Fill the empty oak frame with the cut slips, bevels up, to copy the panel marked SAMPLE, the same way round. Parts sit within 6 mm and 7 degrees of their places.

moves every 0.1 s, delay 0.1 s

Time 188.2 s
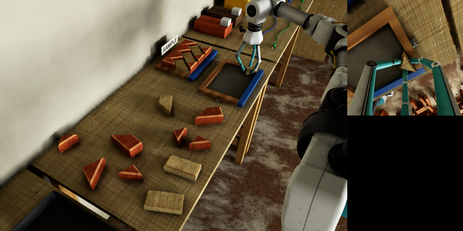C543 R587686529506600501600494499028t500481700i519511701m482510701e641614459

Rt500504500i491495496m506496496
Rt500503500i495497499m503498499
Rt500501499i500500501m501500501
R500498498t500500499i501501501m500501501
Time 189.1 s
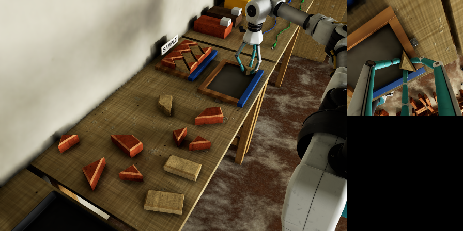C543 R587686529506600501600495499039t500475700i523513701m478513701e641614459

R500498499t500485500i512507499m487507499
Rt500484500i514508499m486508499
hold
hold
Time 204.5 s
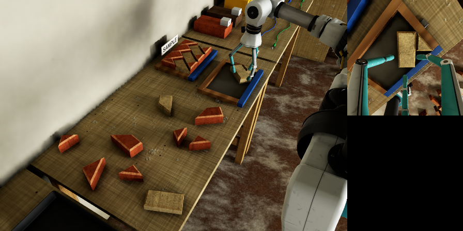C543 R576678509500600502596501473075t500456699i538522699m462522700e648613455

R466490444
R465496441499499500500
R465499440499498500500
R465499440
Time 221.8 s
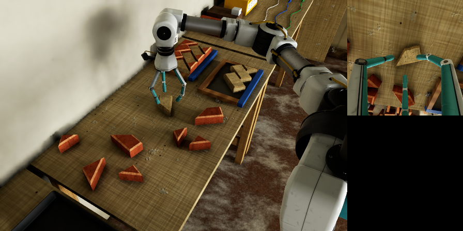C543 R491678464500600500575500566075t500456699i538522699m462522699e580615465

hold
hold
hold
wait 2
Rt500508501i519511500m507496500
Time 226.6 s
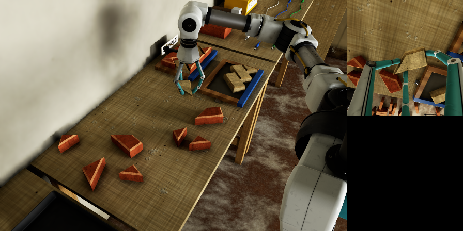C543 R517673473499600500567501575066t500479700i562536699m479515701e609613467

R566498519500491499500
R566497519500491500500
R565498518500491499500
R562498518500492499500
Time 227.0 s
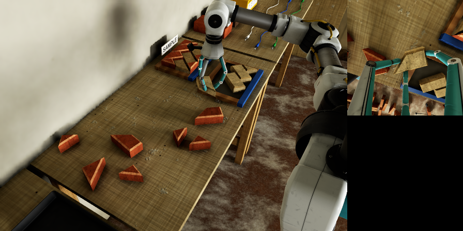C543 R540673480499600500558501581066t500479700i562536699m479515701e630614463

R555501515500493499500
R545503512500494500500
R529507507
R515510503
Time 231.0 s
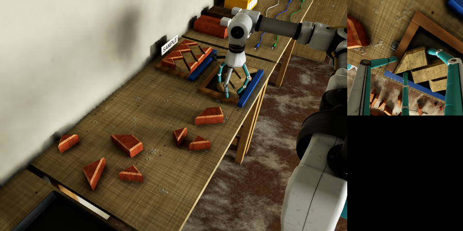C543 R560686486503600502551497586083t500470700i568540699m471518700e643616458

R500500499t500506499
Rt500497500
Rt500489499
R500497499t500488500
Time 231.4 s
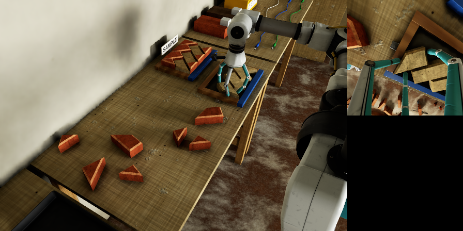C543 R560686486503600502551497586078t500476699i568539699m472517700e643616458

R500488498t500487500
R497477496t500488500
R487470485500503500500t500499500
R476471472500505500500t500506500m500500499e483494508
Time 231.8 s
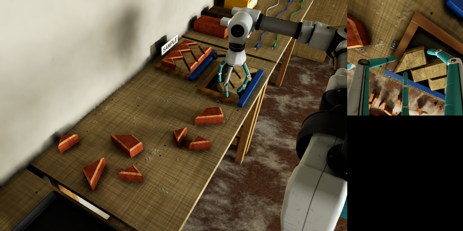C543 R559682486503600502551497586089t500459699i568539699m472517700e642615459

R465479460500508501500t500509500
R460488454500509501500m499499499
R458495450499510501500t500503500
R457498450499510500500
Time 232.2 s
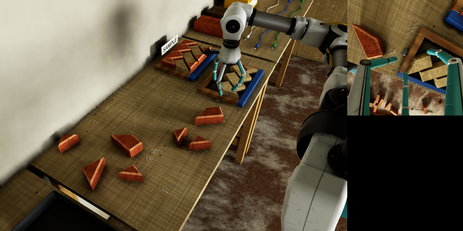C543 R548675473502600502559497581083t500468699i568539699m471517699e632614462

R456499450499510501500
R456499450500510501500
R457499450499510501500e455500509
R457498450499510501500
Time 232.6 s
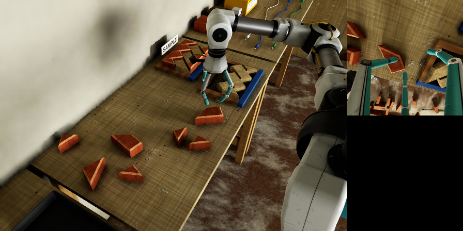C543 R533676456502600501568498573082t500469699i568539699m471516699e616615466

R457498450499510501500
R457498450500510501500
R459499452500510501500
R461499455500509501500
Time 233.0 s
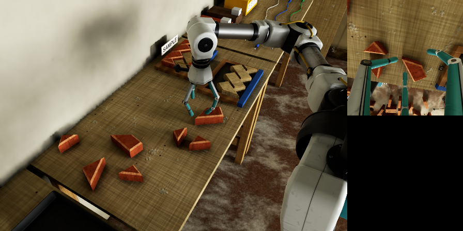C543 R518675440501600501576498564082t500469699i568539699m471516699e597614468

R466499460499508501500
R471499466499506501500
R479499475499505501500
R485499482500503501500e482498496
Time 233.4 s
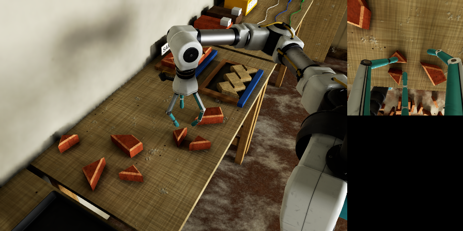C543 R506675427501600500582499557082t500469699i568539699m471516699e583615466

R492499489500502501500
hold
hold
hold
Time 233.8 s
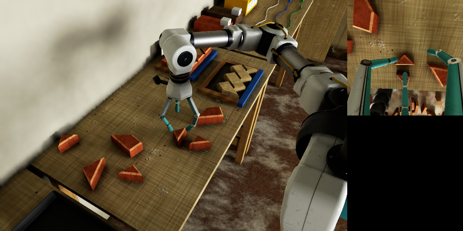C543 R503675423500600500583500555082t500469699i568539699m471516699e580614465

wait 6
R501499499
hold
hold
R500499499
hold
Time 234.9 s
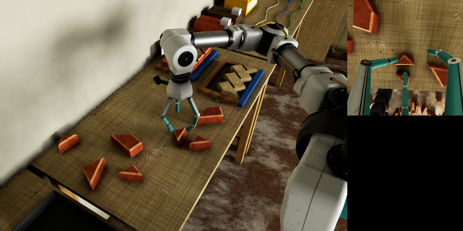C543 R504676423500600500583500555082t500469699i568539699m471516699e581614465

Rt500502500i497498500m502499500
R500500497i492495500m504498500
R499502497i489493500
R499502497i489494500
R500502498i489494500
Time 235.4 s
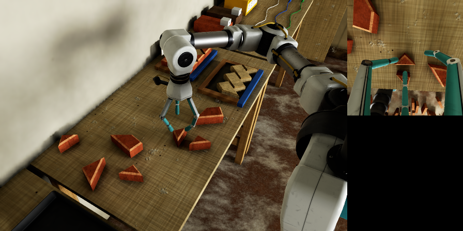C543 R503676423500600500583500555070t500471699i557532699m475514699e580615465

Ri489494500
R501501498i489494500
R500504498i489494500
R500508499i489494500
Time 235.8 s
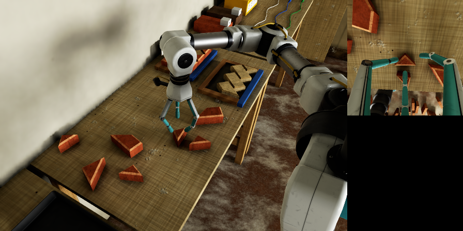C543 R503677423500600500583500555059t500471699i543525699m475514699e580615465

R500513499i490494500
R500515499i490494500
R500514498i490494500
R500511498t500502500i498498500m504498499
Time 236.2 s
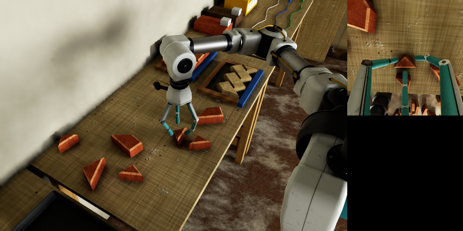C543 R503682423500600500583500555050t500471699i531518699m475514699e581617465

R500507499t500512497i488493497m516491496
R501504499t500499500i497498500m499501500
Rt500496501i497499501
Rt500492502m490505502
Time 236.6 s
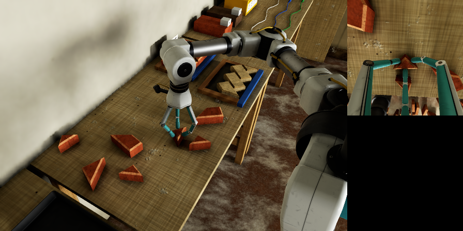C543 R503684423500600500583500555042t500473699i525514699m478513699e581618465

Rt500498501m496502501
Rm499500500
Rm501499500
Rt500512500i490494500m511494500
hold
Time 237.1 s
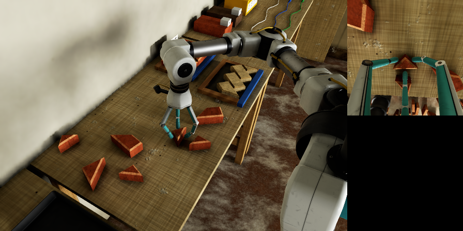C543 R503684423500600500583500555042t500473700i523514700m476514700e581618465

hold
Rt500507499i493495499m504497500
Rt500509498i489493498m507495499
Rt500512497i486491496m510494498
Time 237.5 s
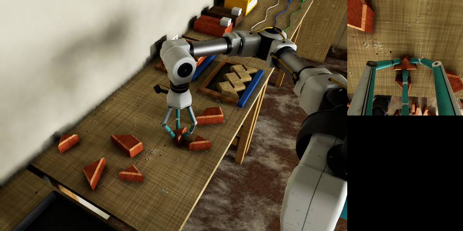C543 R503684423500600500583500555030t500480700i519511701m481511701e581618465

Rt500514496i484489494m513492496
Rt500515495i483489494m515490494
Rt500517494m516490494
hold
hold
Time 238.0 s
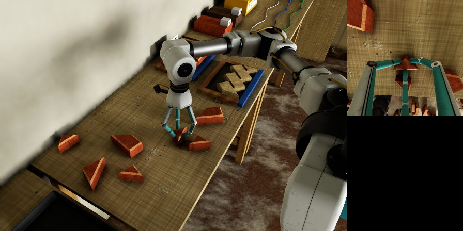C543 R503684423500600500583500555028t500481700i518511701m482511701e581618465

R500487499
R501475500
R508461506
R517457515
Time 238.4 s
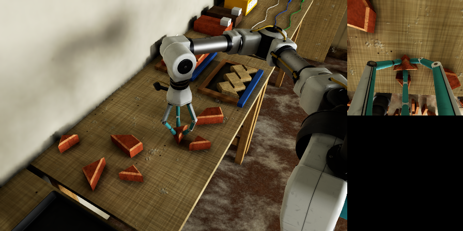C543 R504678423500600500583500555028t500482699i518511701m482512701e581616466

R530465527500501500500
R540478537
R547490543500502499500e562497504
R549496545e565498501
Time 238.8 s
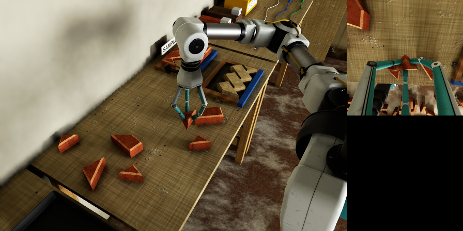C543 R516669435500600500584501554028t500482699i518511701m482512701e597613467

R549498545
R549499544501501500500
R549498544
R549498544501502500500
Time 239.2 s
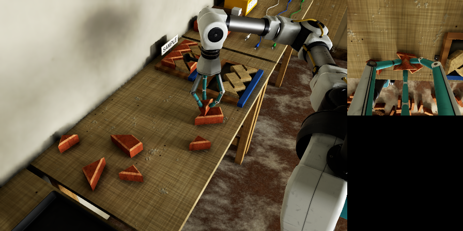C543 R532669451499600500585500553028t500482699i518511701m482512701e619613466

R549498545
R548498545
R548498545500501499500
R548498544
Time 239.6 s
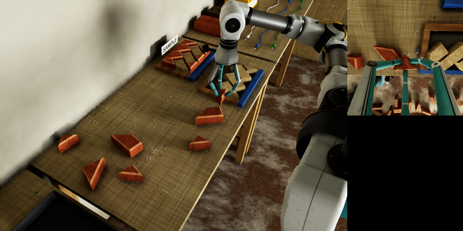C543 R549669467500600500585500552028t500482699i518511701m482512701e636613461

R547499543501502499500
R545499541
R540501536
R532504529501501500500
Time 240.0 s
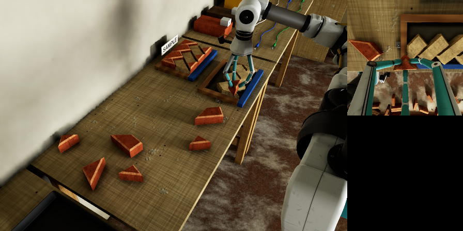C543 R564669481500600500586500550028t500482699i518511701m482512701e648613455

R520508518
R510511508
R503508502
hold
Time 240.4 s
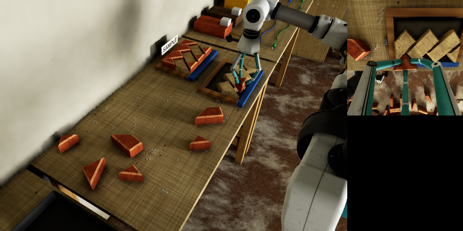C543 R569673486500600500587500550028t500482699i518511701m482512701e652613453

hold
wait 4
R500499498500500499500
R498499498500501496500
R497500498499502494500
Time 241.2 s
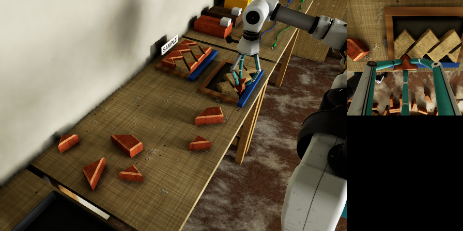C543 R570673486501600501587499550028t500482699i518511701m482512701e651613454

R496500498499503493500
R497501498499503494500
R499502498
R500504499
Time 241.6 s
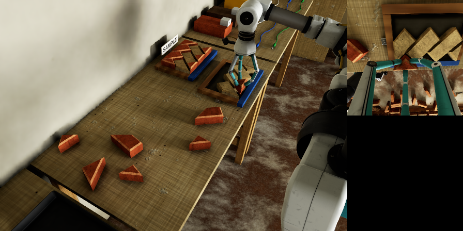C543 R569674486508600499588493547028t500482699i518511701m482512701e646614456

R500505499
R500505499
R500505498
R500505498
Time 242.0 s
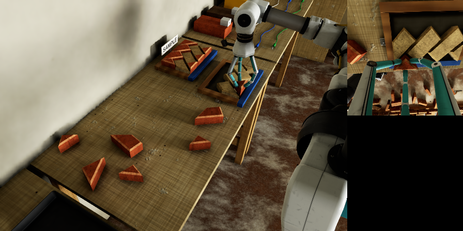C543 R569676486509600499588493547028t500482699i518511701m482512701e646614456

R500506498
R500506499
R500506499
R500505499
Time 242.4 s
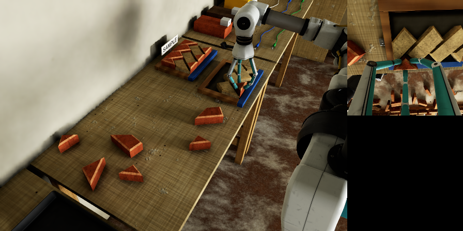C543 R569679486509600499588493547028t500482699i518511701m482512701e646614456

R500505498
R500505498
R500505498
R500504499
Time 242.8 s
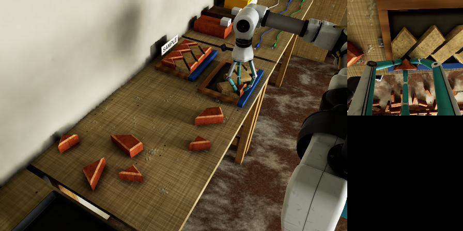C543 R569681486509600499588493547028t500482699i518511701m482512701e646615456

hold
Rt500499501i495495497m505494497
Rt500498502i493492496m508491496
Rt500498503i493490496m511488495
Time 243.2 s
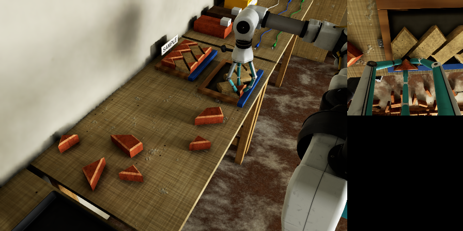C543 R569682486508600499588493547029t500483699i518512701m481512701e647615456

Ri490487495m515485494
R499499498i487487495
R499500498i484489494m515486494
hold
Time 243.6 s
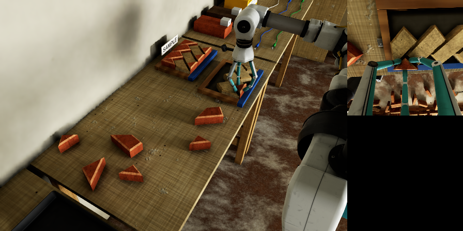C543 R569681487508600499588493547028t500480701i519507699m481509700e647614456

hold
hold
hold
R498498497
R498496497
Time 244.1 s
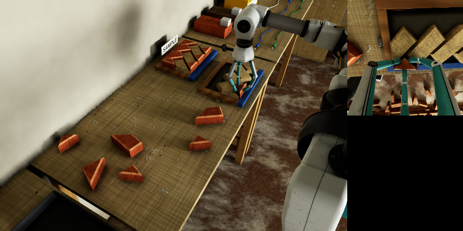C543 R569681486508600499588493547028t500479702i518506699m481509700e647614456

R498493497
R498491497
Rt500505496i495506500m507502499
Rt500507496i493512501m510507499
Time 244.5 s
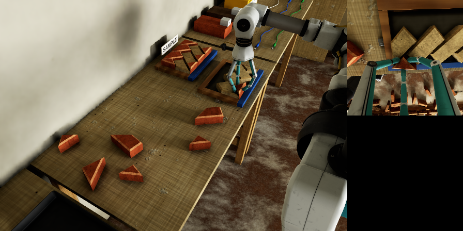C543 R569679486509600499588493547029t500476702i518505699m481506700e646614456

Rt500508496i492512501m513509498
Rt500510496i488508500m517503497
Rt500509496i485500497m518497495
Rt500507498i482492494m518490494
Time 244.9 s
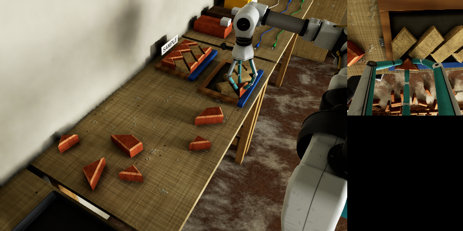C543 R569679486509600499588493547031t500486697i520519703m483518701e646614456

hold
Rt500494504m503485497
Rt500494504m505480495
Rt500495504m508479494
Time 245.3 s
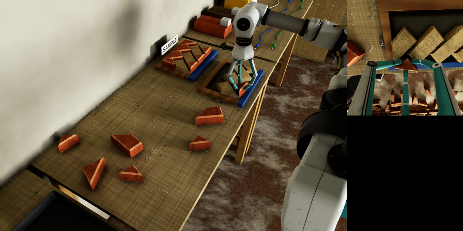C543 R569679486509600499588493547030t500480701i515514700m479508701e646614456

Rm514483494
Rt500504499m517490494
R499499497501498502500t500508496m521498494
R498499496501496503500
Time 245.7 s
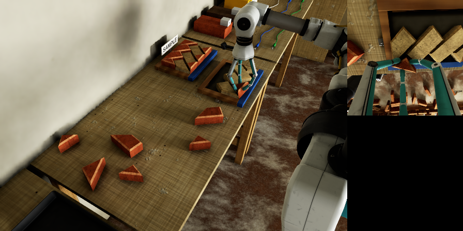C543 R569679486508600500588493547030t500478702i515513700m479504700e646614456

R499498496501494504500t500505497m508506500
R499497496501493505500t500507497m512507499
R500498496501493505500t500509496m516507498
R500498497501494504500t500508497m522504495
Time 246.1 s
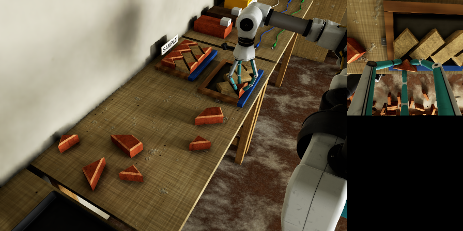C543 R568679486503600501584497554029t500484698i516515700m479514702e650614454

R500498497501496503500t500506499m524500494
Rt500503501m521494494
hold
hold
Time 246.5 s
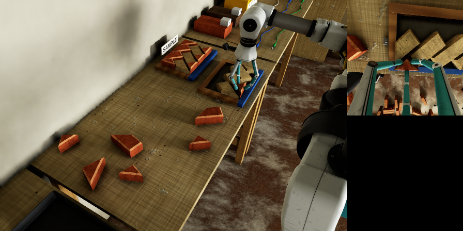C543 R568679485500600502582498557029t500485699i517515701m482517701e651614453

hold
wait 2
R500499500498501500500
R500499501497502500500
R500499502496503500500
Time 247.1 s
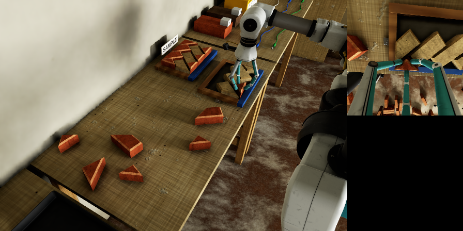C543 R568679485500600501583499556029t500484699i517514701m482516701e651614454

R500498502496503500500
R501498502496504500500
R500498501496503501500
hold
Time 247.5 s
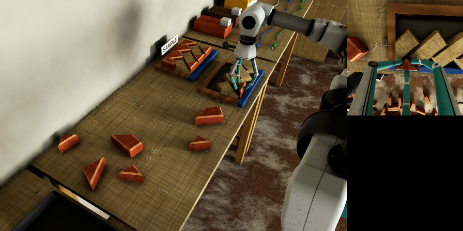C543 R568679486500600496585502553029t500484700i517514701m482516701e650614454

R500498499499501500500
hold
R500498499
hold
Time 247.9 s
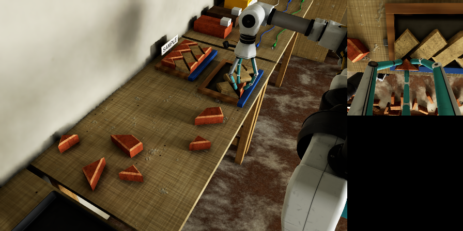C543 R568679486500600494586503552029t500484700i517514701m482517701e649614455

hold
hold
R501498499499501501500
R501498499499502502500
R502498499498503504500
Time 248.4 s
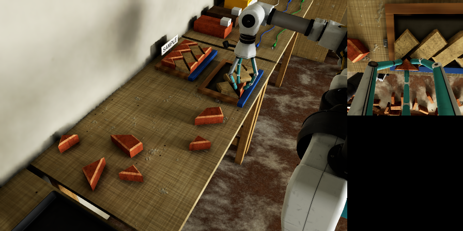C543 R568679486499600493586504551029t500484700i517514701m482517701e650614454

R502498499498504504500
R502499500498504503500
R500501499
R499503499
